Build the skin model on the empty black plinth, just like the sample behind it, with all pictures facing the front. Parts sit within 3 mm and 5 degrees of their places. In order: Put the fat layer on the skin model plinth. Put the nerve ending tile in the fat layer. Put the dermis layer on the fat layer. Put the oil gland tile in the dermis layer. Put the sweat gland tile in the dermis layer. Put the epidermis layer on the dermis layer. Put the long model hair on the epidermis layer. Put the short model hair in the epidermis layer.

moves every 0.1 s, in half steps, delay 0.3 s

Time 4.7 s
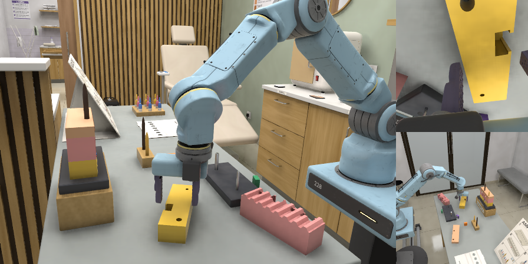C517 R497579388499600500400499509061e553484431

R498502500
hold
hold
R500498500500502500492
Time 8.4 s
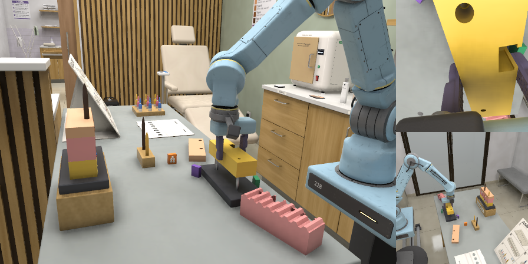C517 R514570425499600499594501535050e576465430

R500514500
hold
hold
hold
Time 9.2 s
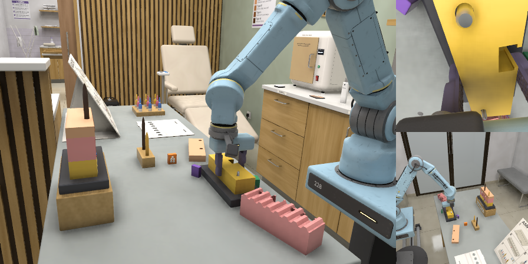C517 R514579425499600499594501535050e572469428

R498500500
R496500499
R496490499
R500470498
R500442500500496500500
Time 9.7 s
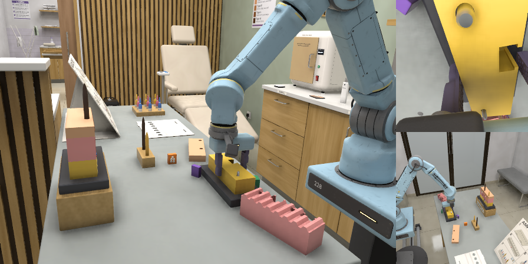C517 R514579425499600499594501535057e571469428

R499414502500492500500
R483412514500476500500
R461430534500450500500
R439468549500434500466
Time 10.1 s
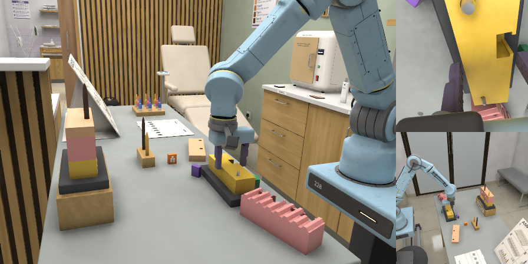C517 R514572424499600499593501536057e575466429

R436512552502432500500
R446550541502448500500
R469576526500474500500
R487578513
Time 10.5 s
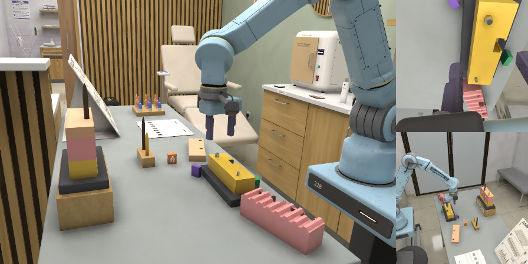C517 R506557431499600499577501564055e576463437

R495564503
R498536500
R502514501
hold
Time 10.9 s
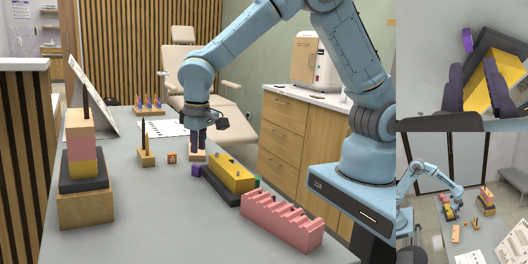C517 R498571438500600500558501581023e564471440

hold
hold
R500512500
R500524500
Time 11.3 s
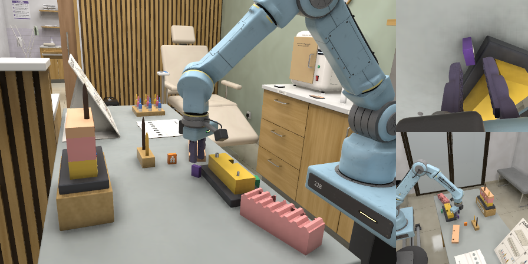C517 R498576438499600500559501581023e561473439

R500526500
R500516500
R500508502
R501504504500500500486
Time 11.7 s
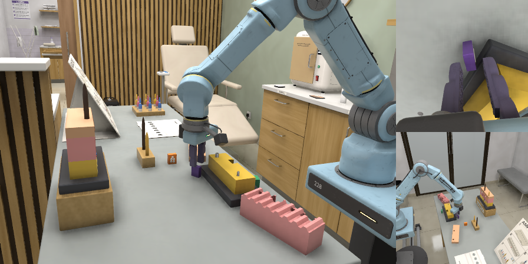C517 R498579438499600500559501581023e560474439

hold
hold
hold
R500500500500500500496
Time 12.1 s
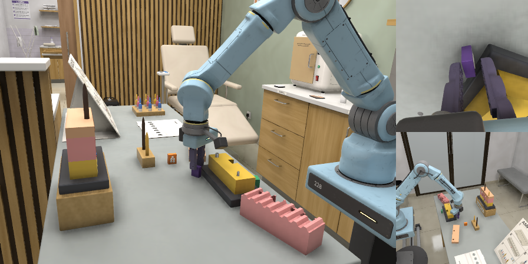C517 R498581438499600500559501581016e559475439

R500500500500500500496
R500496500
R502476500500504500500
R504452499500512500500
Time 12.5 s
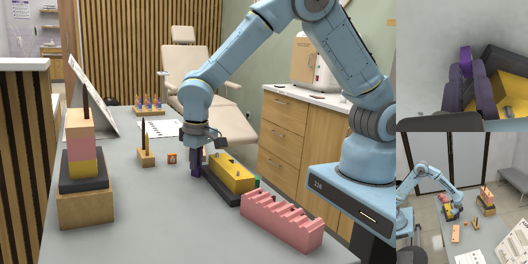C517 R498581438499600499559501581011e559475439

R510422498500524500500
R521406495500536500500
R550412486500544500500
R577436480500548498500
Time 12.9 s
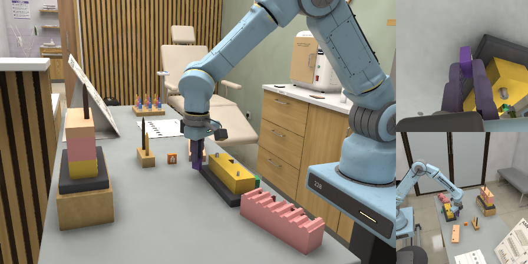C517 R499574438499600500564501577011e562472439

R585480478500544498500
R579520480500538500500
R551540488500528500500
R523540495500516498500
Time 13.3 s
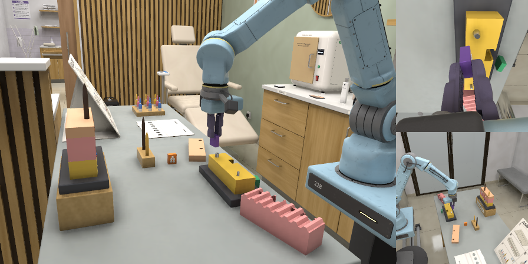C517 R511557435499600499586501551011e578462438

R506526499500506498500
R500510500500502500500
hold
R500500500
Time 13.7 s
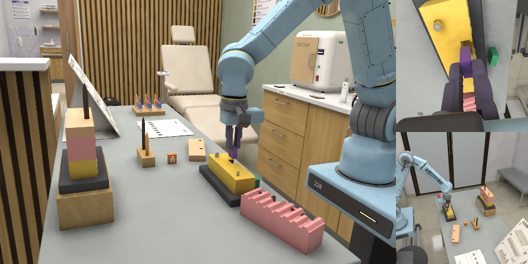C517 R521565433500600499594501535011e583460436

hold
R500502500502498501500
R498506500
R500508500502498501500
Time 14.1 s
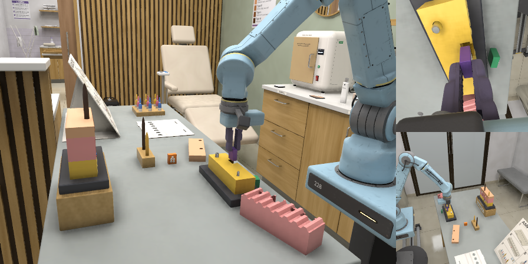C517 R521565433499600499594501535011e582460435

R500506500
R500506500
R500508500
R500512500
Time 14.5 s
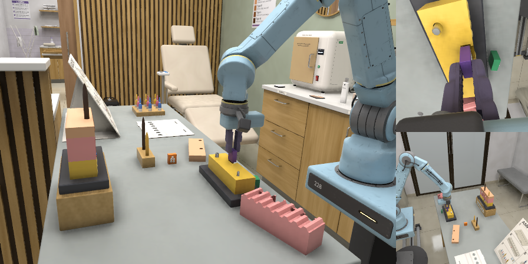C517 R521567433498600501593501536011e582461434

R500516500
R500516500
R500516500
R500516500
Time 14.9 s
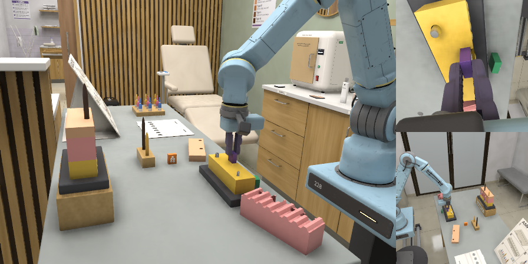C517 R521569433498600501593501536011e581461434

R500514500
hold
hold
R500500500
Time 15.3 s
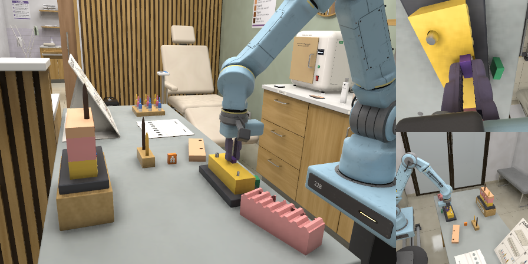C517 R521572433498600501593501536011e579463433

hold
R500500500500500500510
R500500500500500500508
hold
hold
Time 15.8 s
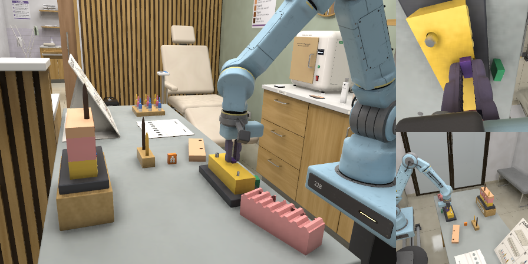C517 R521573433498600501593501536011e578463433

hold
R498500500
R496496499
R497478495
R503460485500498500500
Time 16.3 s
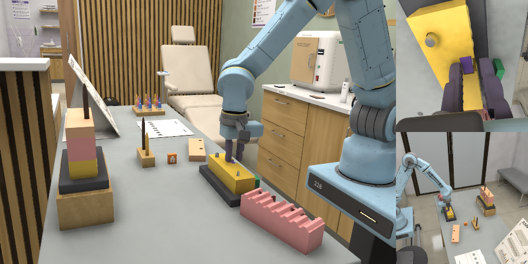C517 R521573433498600501593501536019e578463433

R513462450500492500500
R522476411500486500540
R527496387500482500540
R531510384500480498540
